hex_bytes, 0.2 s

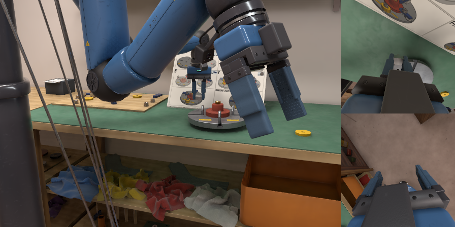R 141 113 393, 33 89 -31, -68 0 -73, 94. L 112 261 1239, -1 100 1, 100 1 -8, 25. Base. Camera 337, 0 26 97, 100 1 0

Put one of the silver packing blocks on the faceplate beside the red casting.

8008008008008008000006CAA13857800800800FFF800800800
